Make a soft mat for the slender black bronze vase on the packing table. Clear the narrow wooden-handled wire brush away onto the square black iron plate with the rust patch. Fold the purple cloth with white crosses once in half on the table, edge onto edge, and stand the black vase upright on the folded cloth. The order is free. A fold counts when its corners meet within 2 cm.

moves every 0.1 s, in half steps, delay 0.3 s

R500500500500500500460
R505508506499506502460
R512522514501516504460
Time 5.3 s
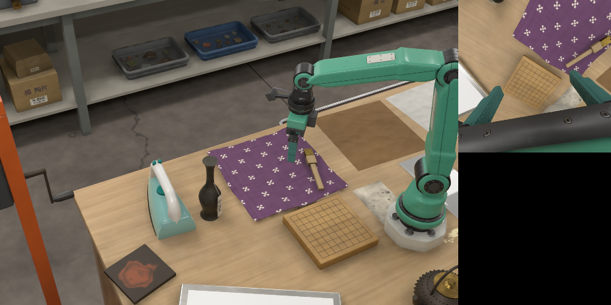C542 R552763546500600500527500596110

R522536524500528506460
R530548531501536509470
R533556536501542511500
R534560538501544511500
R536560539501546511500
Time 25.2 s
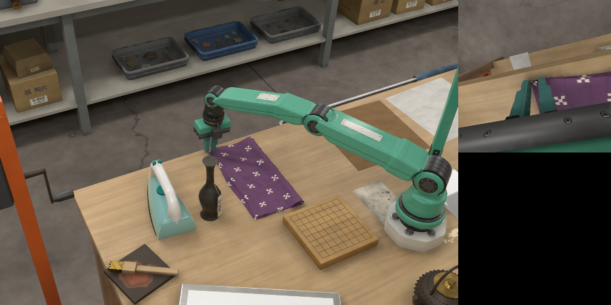C542 R492827614492600504589505546014

R488378450501500503540
R486380431499500502527
R485386415499500504500
R483390407
R483392402499500504500
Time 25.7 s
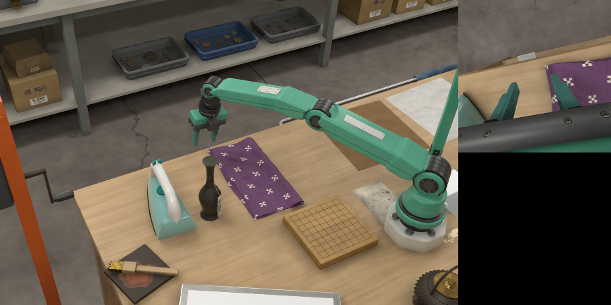C542 R487811608487599506588508546054

R483394400499498504500
R487400395
R495408389498500499500
R507424378495500494500
R518442371495500490500
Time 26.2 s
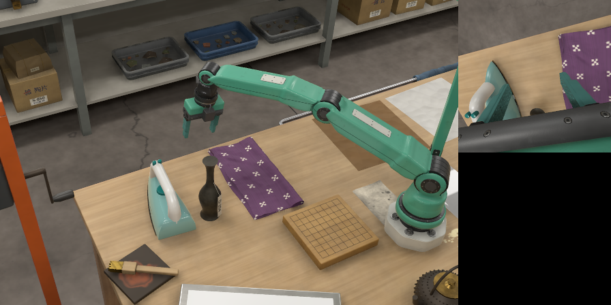C542 R484788589485599505588511546081

R533464363494500486500
R543482363495500484500
R547492370495500482500
R545498384497500482500
R535500410498500487500
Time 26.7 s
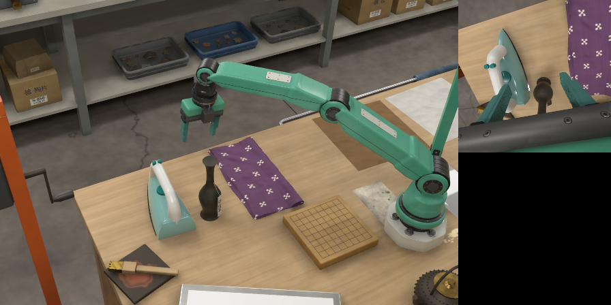C542 R486773565488599502588509546081

R524502438499500491500
R513500466
hold
hold
hold
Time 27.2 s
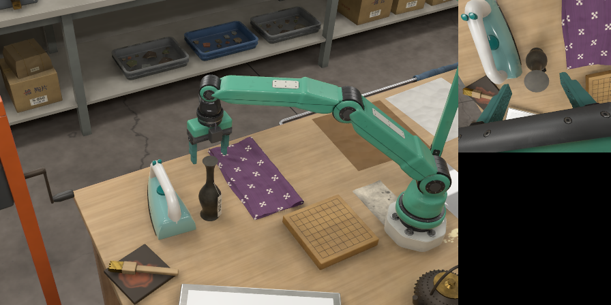C542 R494772542499600500589501546081

hold
R501516504
R502534507501500498494
R501552511
R498558512
R496552511500500500500
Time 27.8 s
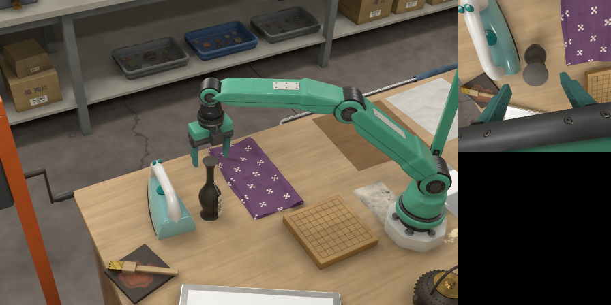C542 R495772540499600500589500546081

R498540508500500500492
R496524505
R499514504500500500460
R499506502500500500460
R500502500500500500460
